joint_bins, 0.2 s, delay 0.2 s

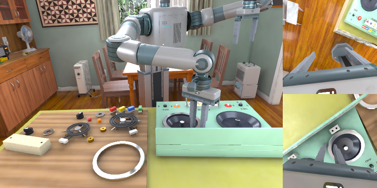R joints 81 38 -87 78 -97 85 113, 706 -289 85, 0 0 -100, -96 -28 0, 30. L joints 109 55 -86 126 -70 99 -107, 459 263 329, 0 0 -100, 0 -100 0, 128. Torso joints 779. Base. Camera 1165 -752 507, -82 40 -40, 46 89 -5

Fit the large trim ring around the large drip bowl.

128 141 129 138 129 129 134 60 128 128 128 128 128 128 128 255 128 128 128 128
